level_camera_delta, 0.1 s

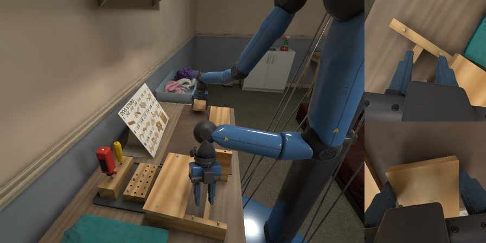R 128 625 1238, -4 100 4, -99 -4 16, 92. L 71 530 381, 0 92 -39, -99 -7 -15, 36. Base. Camera 681, 0 52 85, 100 0 0

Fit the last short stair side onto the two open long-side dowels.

R459495486511494510490 L470485541513501508506 B500500500
